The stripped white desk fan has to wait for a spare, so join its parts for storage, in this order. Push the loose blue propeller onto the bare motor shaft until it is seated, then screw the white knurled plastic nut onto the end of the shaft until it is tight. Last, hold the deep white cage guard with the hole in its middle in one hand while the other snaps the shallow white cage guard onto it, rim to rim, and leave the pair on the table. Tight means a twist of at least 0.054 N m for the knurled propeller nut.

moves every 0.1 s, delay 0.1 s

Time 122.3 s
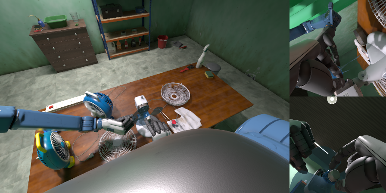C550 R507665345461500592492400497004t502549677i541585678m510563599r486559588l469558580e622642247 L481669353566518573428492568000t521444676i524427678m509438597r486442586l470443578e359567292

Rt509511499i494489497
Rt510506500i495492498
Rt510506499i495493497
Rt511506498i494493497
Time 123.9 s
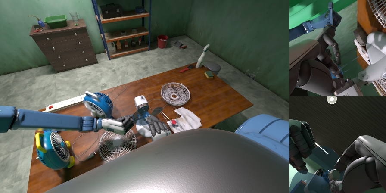C550 R507665345461500592492400497017t517540677i526594679m510563599r486559588l469558580e622642247 L481669353566518573428492568000t521444676i524427678m509438597r486442586l470443578e359567292

Rt487509500i513491500
Rt496510500i504491499
Rt505511499i497489498
Rt509512499i494488497
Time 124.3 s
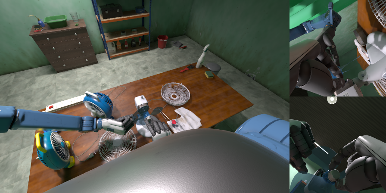C550 R507665345461500592492400497001t503551677i540584679m510563599r486559588l469558580e622642247 L481669353566518573428492568000t521444676i524427678m509438597r486442586l470443578e359567292

Rt510506500i495491498
Rt510505499i495492497
Rt510505499i494493497
Rt511506498i493493496
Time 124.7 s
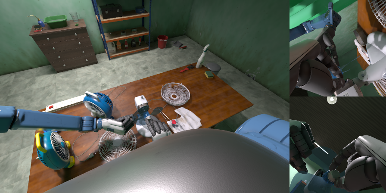C550 R507665345461500592492400497001t506551677i538584679m510563599r486559588l469558580e622642247 L481669353566518573428492568000t521444676i524427678m509438597r486442586l470443578e359567292

Rt512506498i492493497
Rt513507497i492492496
Rt513508497i492490497
Rt512510497i493489497
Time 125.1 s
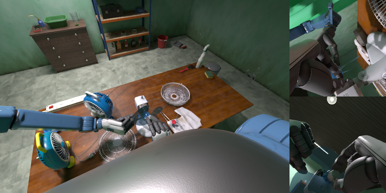C550 R507665345461500592492400497009t514545677i529589679m510563599r486559588l469558580e622642247 L481669353566518573428492568000t521444676i524427678m509438597r486442586l470443578e359567292

Rt510511497
Rt504500499i497499499
Rt501497499i499502499
Rt500496499i500503499
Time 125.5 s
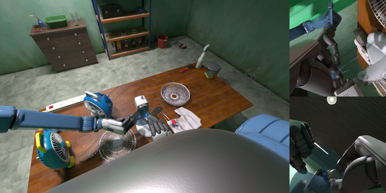C550 R507665345461500592492400497013t522543677i521592679m510563599r486559588l469558580e622642247 L481669353566518573428492568000t521444676i524427678m509438597r486442586l470443578e359567292

Rt496497500i505502500
Rt488501500i512498500
Rt483506500i517494500
Rt483509500i515491500
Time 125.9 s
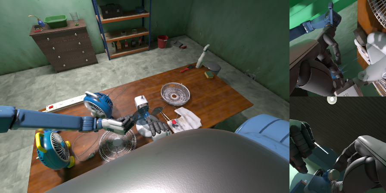C550 R507665345461500592492400497016t514541677i530593679m510563599r486559588l469558580e622642247 L481669353566518573428492568000t521444676i524427678m509438597r486442586l470443578e359567292

Rt492509500i507491499
Rt501510500i499490499
Rt508512499i494488497
Rt510508500i494490498
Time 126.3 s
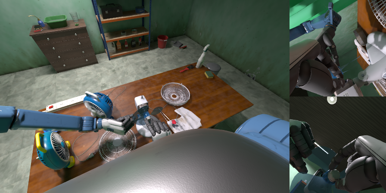C550 R507665345461500592492400497000t503552677i540583678m510563599r486559588l469558580e622642247 L481669353566518573428492568000t521444676i524427678m509438597r486442586l470443578e359567292

Rt510506500
R500499500t511505499i495493497
Rt511506499i494493497
Rt512506498i492493496
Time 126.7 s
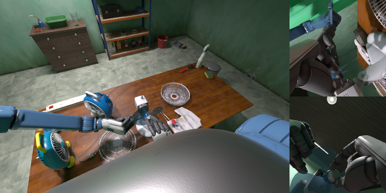C550 R507665345461500592492400497003t507550677i537585679m510563599r486559588l469558580e622642247 L481669353566518573428492568000t521444676i524427678m509438597r486442586l470443578e359567292

Rt513507497i492492496
Rt514508497i492491496
Rt513510497i493490497
Rt511511497i494488497
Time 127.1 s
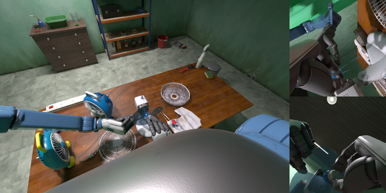C550 R507665345461500592492400497011t516544677i527590679m510563599r486559588l469558580e622642247 L481669353566518573428492568000t521444676i524427678m509438597r486442586l470443578e359567292

Rt505500500i496499500
Rt501498499i498501499
Rt500495499i500503499
Rt497497499i502502499
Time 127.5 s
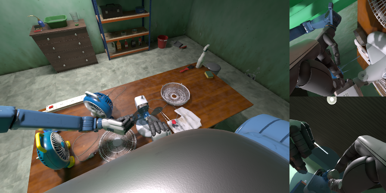C550 R507665345461500592492400497014t522542677i521592679m510563599r486559588l469558580e622642247 L481669353566518573428492568000t521444676i524427678m509438597r486442586l470443578e359567292

Rt491499500i509500500
Rt484504500i515496500
Rt482508500i517492500
Rt488509500i511491500
